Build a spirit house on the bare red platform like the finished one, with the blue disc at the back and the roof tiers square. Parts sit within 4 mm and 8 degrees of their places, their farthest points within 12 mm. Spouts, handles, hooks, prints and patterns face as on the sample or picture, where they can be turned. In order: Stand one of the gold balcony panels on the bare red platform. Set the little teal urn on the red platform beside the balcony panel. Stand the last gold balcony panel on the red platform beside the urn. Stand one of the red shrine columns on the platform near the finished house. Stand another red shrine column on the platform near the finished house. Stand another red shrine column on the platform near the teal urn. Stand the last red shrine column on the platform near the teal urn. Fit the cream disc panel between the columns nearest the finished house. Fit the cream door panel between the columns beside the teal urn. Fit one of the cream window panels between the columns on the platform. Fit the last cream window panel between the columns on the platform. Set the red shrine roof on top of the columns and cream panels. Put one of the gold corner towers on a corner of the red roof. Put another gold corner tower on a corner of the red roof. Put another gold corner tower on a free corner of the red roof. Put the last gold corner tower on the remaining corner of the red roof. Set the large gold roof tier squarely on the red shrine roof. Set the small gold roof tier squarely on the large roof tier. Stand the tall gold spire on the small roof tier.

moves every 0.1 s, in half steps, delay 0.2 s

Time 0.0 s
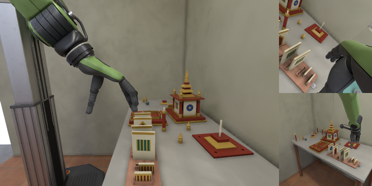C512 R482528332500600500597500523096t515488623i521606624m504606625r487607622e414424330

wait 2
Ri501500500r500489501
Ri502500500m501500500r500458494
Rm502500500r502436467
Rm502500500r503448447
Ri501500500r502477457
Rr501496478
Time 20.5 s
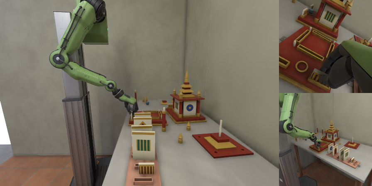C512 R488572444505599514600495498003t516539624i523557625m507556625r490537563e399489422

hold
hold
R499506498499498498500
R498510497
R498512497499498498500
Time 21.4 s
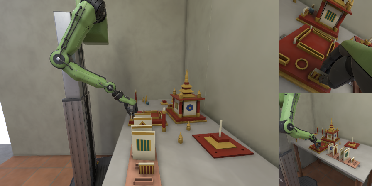C512 R487574443507599513600493500003t516539624i523557625m507556625r490537563e400489422

hold
R500502500t501514495i499492497m499493497r500499501
R500500500500500500500t500505499i500497499m500498499
Rt500499500i500501500m500501500r500501500
Rt500498500i500502500m500502500r500501499
Rt500497500i500503500m500503500
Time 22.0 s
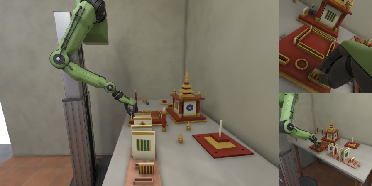C512 R487574443507599513600493500005t516538625i523557626m507557625r490536563e400489422

R501498502t500496500i500504500m500504500
R501482502t500491500i500509500m500509500r500501502
R503464500499498498500i500507500m499507500r500502503
R520452500494494499500r500502503
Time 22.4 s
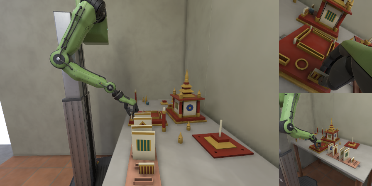C512 R488573443507599513600493500015t516533625i523563626m507562625r490537563e399489422

R540450504490490500500r500502502
R561470506486486498500
R569496507484484499500
R561510506487486499500t499499500
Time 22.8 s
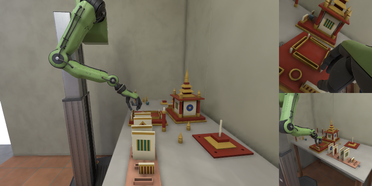C512 R497564444507600505599492509025t516527624i523567626m506567625r490540566e402490421

R542510504490490500500
R521506502
hold
hold
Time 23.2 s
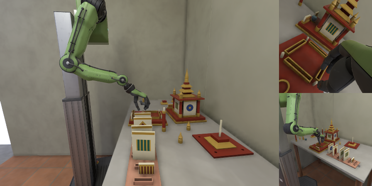C512 R505566444507600499599493515025t515527624i523567626m506567625r490540566e411495423

hold
hold
B499500503
B498500512
B496500526
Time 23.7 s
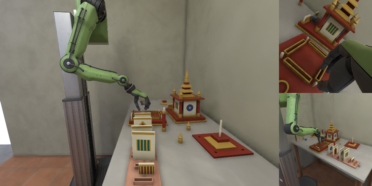C512 R505566444507600500599493515026t515527624i523567626m506567625r490540566e411495423

B495500539
R501500502 B493500549
B492500559
B491499566
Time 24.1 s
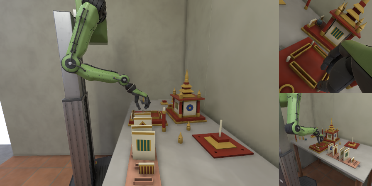C512 R506566454507600500596493527026t515527624i523567626m506567625r490540566e414495422

B490499571
R500500503 B490499571
B490499570
B491499568
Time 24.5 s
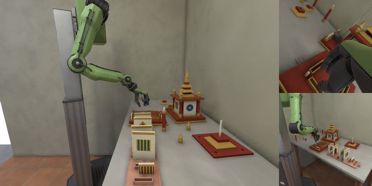C512 R505566470507600502589493544026t515527624i523567626m506567625r490540566e422495422

B492499563
B493499555
B494499545
R500498497 B496500533
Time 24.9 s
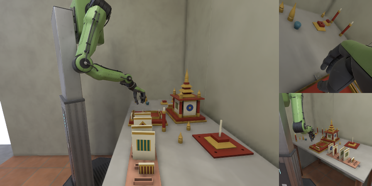C512 R500566487506600503579493561026t515527624i523567626m506567625r490540566e428495423

B498500520
hold
R500502500
hold
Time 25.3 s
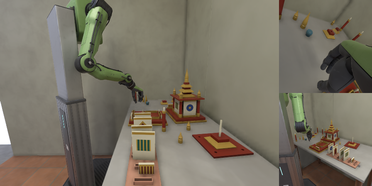C512 R497566493506600504573493568026t515527624i523567626m506567625r490540566e430495423

hold
hold
hold
R510506515t500494500i500505500m500506500 B500500500
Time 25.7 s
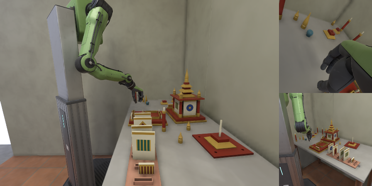C512 R497566493506600504573493568026t515527624i523567626m506567625r490540566e430495423

R521514532498498501500t500489500i500511500m500511500
R532522551
R542524568497498502500
R545522583497496502500
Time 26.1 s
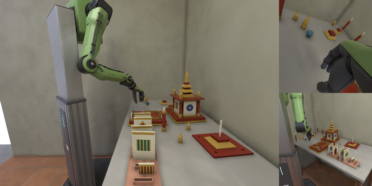C512 R500568497506600503573494568040t515520625i523574626m506574625r490540566e434498430

R544518592498494504500
R540514594498492504500
R538506598500490503500
R533500602500490503500
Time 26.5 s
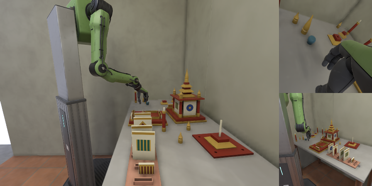C512 R510573516503600501570497571047t515516624i523578626m506578625r490540566e446502449

R530498599500490503500
R525498593500490503500
R519498582500490503500
R512502558498492501500
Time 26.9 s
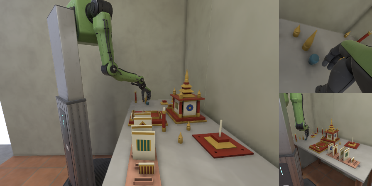C512 R517573537501600501565499576047t515516624i523578626m506578625r490540566e457500468

R506508533500496500500
R499508513
hold
hold
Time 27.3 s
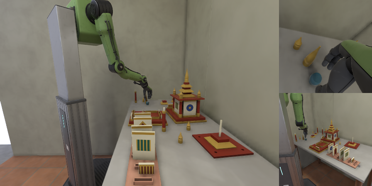C512 R519574548500600500561500579047t515516624i523578626m506578625r490540566e463498476

R500500500
hold
R501510502
R500520500
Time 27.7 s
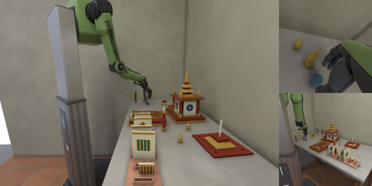C512 R519575548500600500561500579047t515516624i523578626m506578625r490540566e462498476

R500526500
R501528502
R501528502
R500522500
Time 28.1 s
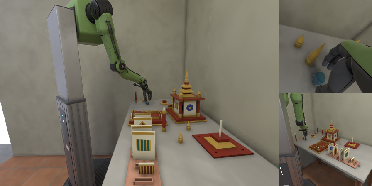C512 R519581548500600500561500579047t515516624i523578626m506578625r490540566e465497479

R500518500
R500514500
hold
R499502498
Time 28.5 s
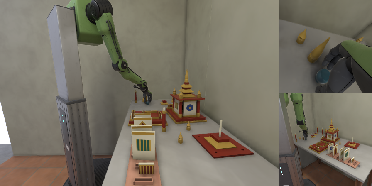C512 R519584549500600500561500579047t515516624i523578626m506578625r490540566e468495481

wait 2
Rt500505500i500496500m500496500
Rt500506500i500495500
Ri500495500m500496500
Rt500505500i500495500m500496500
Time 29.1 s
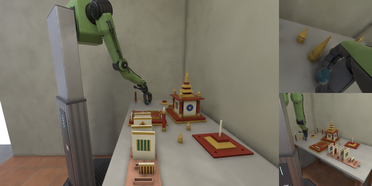C512 R519584548500600500561500579044t515518625i523576626m506576625r490540566e468495481

Rt500504500i500495500m500496500
Rt500504500i500494500m500496500
Rt500504500i500494500m500496500
Rt500505500i500494500m500496500
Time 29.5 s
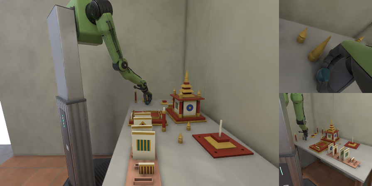C512 R519584548500600500561500579032t515524625i523570626m506571625r490540566e468495481

Rt500500499i500499500m500496501
Rt500502499i500498499m501500500
Rt501507498i500496498m500499499r500500499
Rt501512497i500494498m500497498r500500497
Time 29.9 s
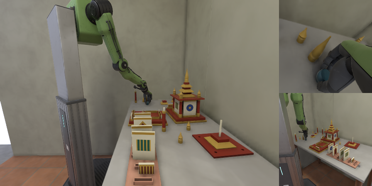C512 R519584548500600500561500579028t515524625i524566626m506567626r490540566e468495481

Rt501514497i499493498m499495498
Ri499493499r500500497
Rr500500497
Rt502511498
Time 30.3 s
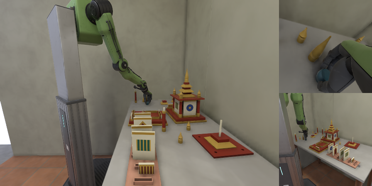C512 R519584548500600500561500579026t514526624i524566625m506568625r490540563e468495481

Rr500500497
hold
R500492500r500501497
R500482497
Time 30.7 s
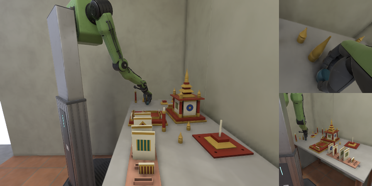C512 R519584548500600500561500579026t515526624i524566626m506568625r490540560e468495481

R499476488500502500500
R497472472500504500500r500501498
R491476450498506501500
R486482429498510501500
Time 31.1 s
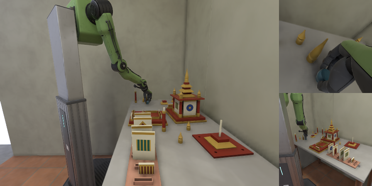C512 R519580547500600500562500578026t515526624i524566626m506568625r490541558e463498476

R481484415497512502500
R475482410497512502500r500501500
R472478409498512501500
R469476412498510501500
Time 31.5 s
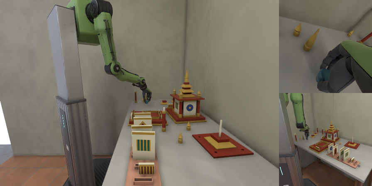C512 R516576531498600499568502574026t515526624i524566626m506568625r490542556e453502460

R467472416497510502500
R466468421497508502500
R468470432498506501500
R473474445498506501500
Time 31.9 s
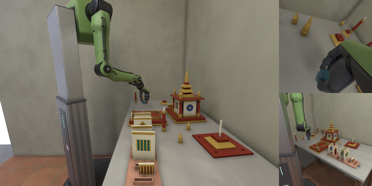C512 R508570511497600497573504568026t515526624i524566626m506568625r490543556e443501442

R479478461
R485484476500502500500
R492492489
hold
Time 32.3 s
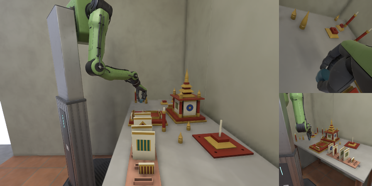C512 R503565500497600497576505565026t515526624i524566626m506568625r490543556e437499433

R500500500
hold
B499500499
B495500489
B488500472
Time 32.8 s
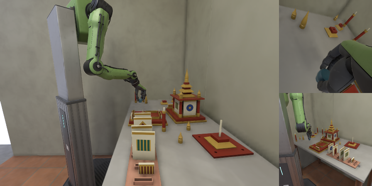C512 R502564499496600497576505565026t515526624i524566626m506568625r490543556e437499432

R498498497 B481501454
B477501445
R497498495 B478501447
B482501458
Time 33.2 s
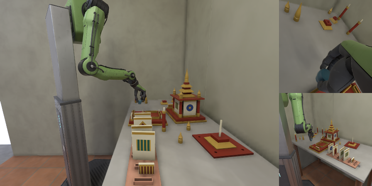C512 R499564483496600497583505556026t515526624i524566626m506568625r490543556e427499424

B489500475
Ri498492498
hold
hold
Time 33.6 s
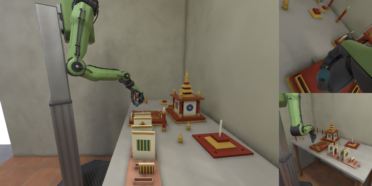C512 R496564471496600498587505548026t515526624i524566626m506568625r490543556e419499419

R500500500
hold
hold
hold
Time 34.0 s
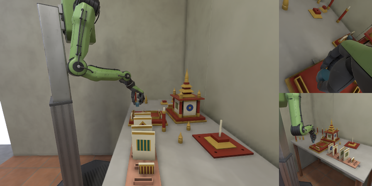C512 R496564472496600497587505549026t515526624i523566626m506567625r490543556e419499419

hold
hold
hold
R493498480500502497500
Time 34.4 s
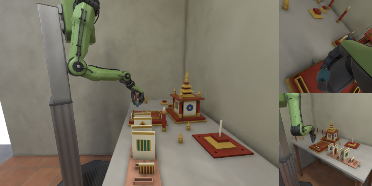C512 R496564472496600497587505549026t515526624i523566626m506567625r490543556e419499419

R487500458501504494500
R482506441503504493500
R480514438504504492500
R486526456
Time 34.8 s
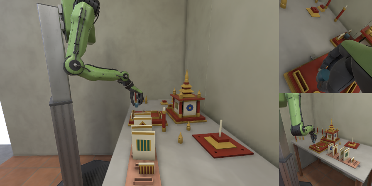C512 R494565465499600498588502547026t515526624i523566626m506567625r490543556e416496411

R494534477500500497500
R498534494
R500528500
R500516500
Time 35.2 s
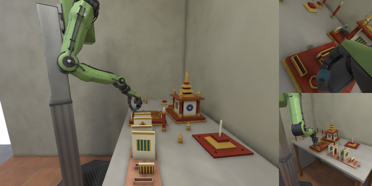C512 R492571458502600500589498546026t515526624i523566626m506567625r490543556e415494407

hold
hold
hold
R501504502
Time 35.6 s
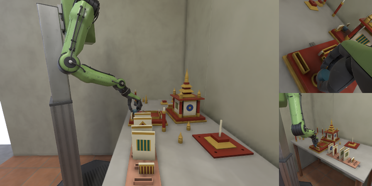C512 R492573458502600500589498546026t515526624i523566626m506567625r490543556e416495407

R502510503
R501512502
R500512500
R500512500
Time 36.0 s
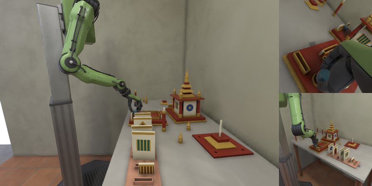C512 R492575459502600500589499546026t515526624i523566626m506567625r490543556e416495408

R498512501
hold
R500502500
hold
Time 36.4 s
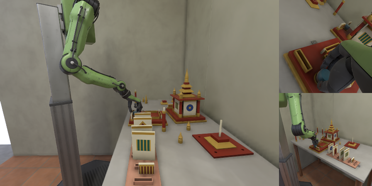C512 R492577459502600500589498546026t515526624i523565626m506567625r490543556e417496409

hold
Rt501506499i500496499m500498499
R500500500500500500500t500501500i500499500m500499500
Rt500499500i500502500m500502500
Rt500497500i500503500m500503500
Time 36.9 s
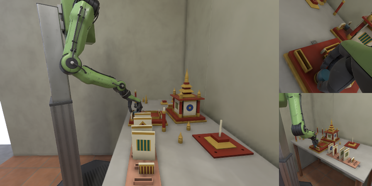C512 R492577459502600500589498546027t515525625i524566626m506567625r490543556e417496409

Rt500496500i500504500m500504500
Rt500492500i500510500m500508501r500499502
Rr500499505
R500496500r500499505
R500482500r500499506
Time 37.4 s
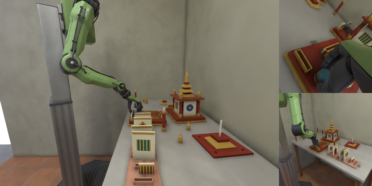C512 R492577459502600500589498546040t514519625i524573626m506574625r490542557e417496409

R500464497r500499505
R504452478498508504500t501500500r500499504
R507448455499516508500
R512454437497522510500
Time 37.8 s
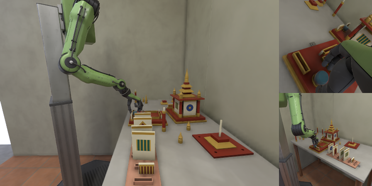C512 R492572458502600500589499545046t514516625i524577626m506577626r490541564e416494405

R515466428494528512500r500500501
R518474423494532512500
R522476425494532509500
R524476426494532505500
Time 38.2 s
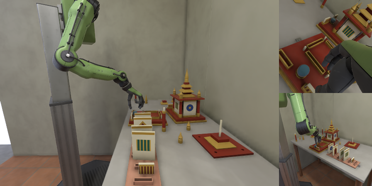C512 R495562442492600497596509525046t515516625i524577626m506577626r490540566e422488391

R526474427492532503500
R531472426493534500500
R533470429493534497500
R535468433492534496500
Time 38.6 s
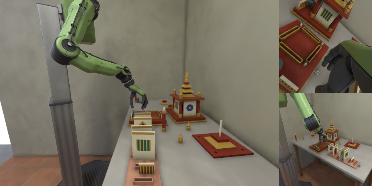C512 R499557427488599495599512503046t515516625i524577626m506577626r490541566e431480379

R538464436493534493500
R539462438493534490500
R540460442492532489500
R540460446493530487500
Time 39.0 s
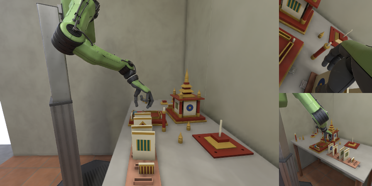C512 R507550413491599493597508477046t515516625i524577626m506577626r490541566e441470370

R539460452495528486500
R532464462495522486500
R525470473496516488500
R519478482499512491500
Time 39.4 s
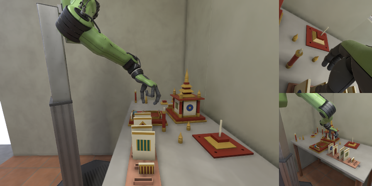C512 R516542401499600490590497456046t515516625i524577626m506577626r490541566e450461365

R513486488498508494500
R507492493
R503498498499502498500
R500500500
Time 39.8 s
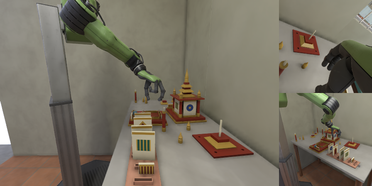C512 R519538397503599489586491449046t515516625i524577626m506577626r490541566e453458364

hold
B500500499
B500500490
B500500473
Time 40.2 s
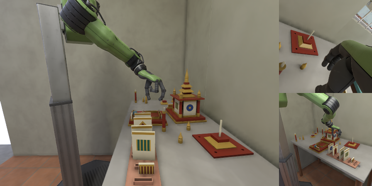C512 R520537397504599488585491449046t515516625i524577626m506577626r490541566e453458364

R499500498 B500500455
B500500444
R495500496 B500500440
B500500443
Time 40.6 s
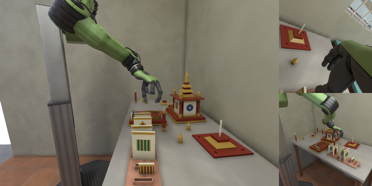C512 R511538383502599488579491439046t515516625i524577626m506577626r490541566e441458358

B500500453
R502498503 B500500469
B499500487
R505500504
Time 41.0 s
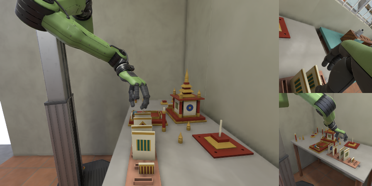C512 R498537367501599488569491428046t515516625i524577626m506577626r490541566e426458353

hold
hold
hold
R505504489499504498500t500505500i500495500m501495500
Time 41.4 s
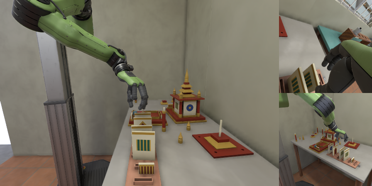C512 R498537367500599488569491428046t515516625i524577626m506577626r490541566e425458353

R511512477499510498500i500494500
R517520466499518496500t500505500i500494500m500494500
R522524455498524494500t500505500i500494500m500494500
R523528446498528494500t500505500
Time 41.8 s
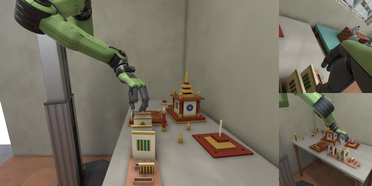C512 R500540363501599487563489423037t515520625i523572626m507572626r490541566e426461355

R522532442500530493500t500505500
R518536443500532493500t500504499i500497499m500497499r500500499
R513538446501534494500t500502500i500499500m500500499r500499500
R509540454502532496500
